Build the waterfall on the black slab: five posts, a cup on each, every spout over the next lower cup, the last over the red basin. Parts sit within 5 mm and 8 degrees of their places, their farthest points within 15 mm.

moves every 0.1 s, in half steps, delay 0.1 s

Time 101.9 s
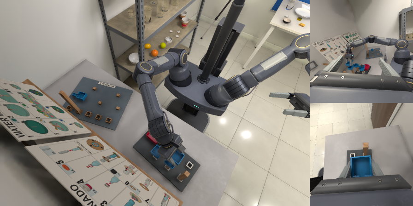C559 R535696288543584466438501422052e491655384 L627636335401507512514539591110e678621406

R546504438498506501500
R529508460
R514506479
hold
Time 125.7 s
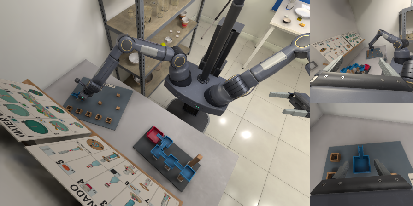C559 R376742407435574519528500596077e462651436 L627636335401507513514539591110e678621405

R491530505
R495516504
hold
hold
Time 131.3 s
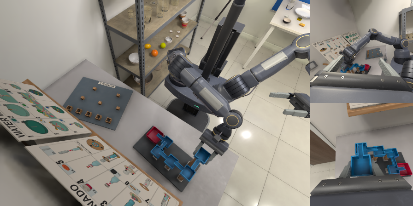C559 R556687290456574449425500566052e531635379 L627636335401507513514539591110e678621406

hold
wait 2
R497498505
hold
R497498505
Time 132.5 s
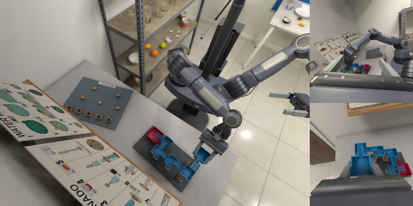C559 R556687290456574449424500566052e531634379 L627636335401507513514539591110e678621405

R501516502
R501520502
R501522502
R501524504
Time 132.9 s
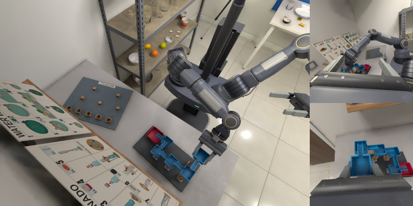C559 R556691290456574449425500566052e531635378 L627636335401507513514539591110e678621405

R501524502
R501522502
hold
R498522501
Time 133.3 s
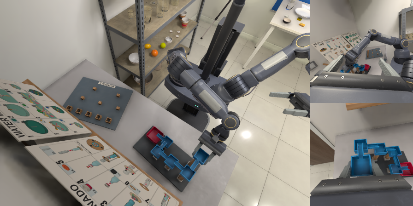C559 R556693290456573448425500566052e531636378 L627636336401507513514539591110e678621405

hold
R498520501
R498512501
R498502501502500499516
R497500499
hold
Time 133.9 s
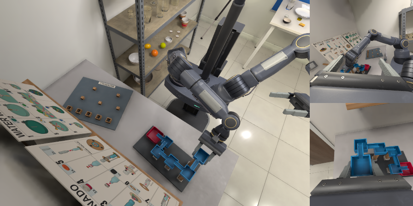C559 R556693290455574449425500566052e531636378 L627636335401507513514539591110e678621405

hold
hold
hold
R499494504
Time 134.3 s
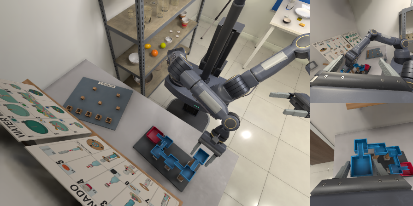C559 R556693290456574449425500566068e531636378 L627636335401507513514539591110e678621405

R502480506
R505462509
R510442512498498501500
R516430512497494503500
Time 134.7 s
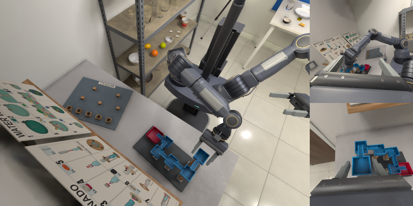C559 R557688291456574449424500566068e531635379 L627636335401507513514539591110e678621406

R523426507493488504500
R531434505490484507540
R536432501485480511540
R542432500485478511540
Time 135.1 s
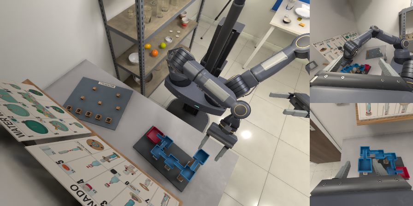C559 R562674292458569441419500558068e533629383 L627636335401507513514539591110e678621405

R534444500488482508540
R521462502491488505540
R509480501495494504528
R503492501498498501500
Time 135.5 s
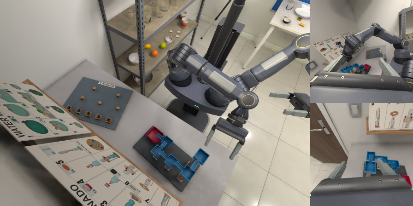C559 R569663291462561431412500548104e535625386 L627636335401507513514539591110e678621405

R499498503
hold
hold
hold
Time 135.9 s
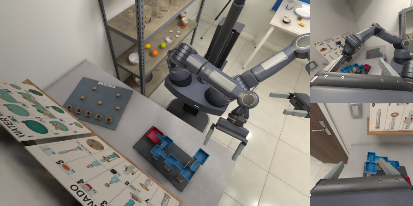C559 R569663291462561431412500548110e535625387 L627636335401507513514539591110e678621405

hold
hold
hold
hold
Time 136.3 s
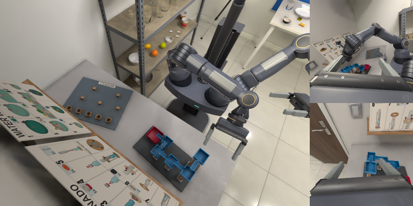C559 R569663291462561431412500548110e535625387 L627636335401507513514539591110e678621405

hold
hold
hold
hold
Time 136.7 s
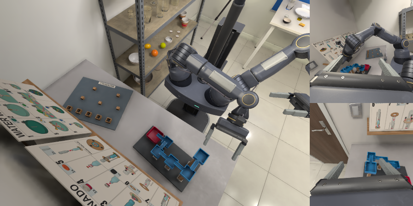C559 R569663291462561431412500548110e535625387 L627636335401507513514539591110e678621405

done
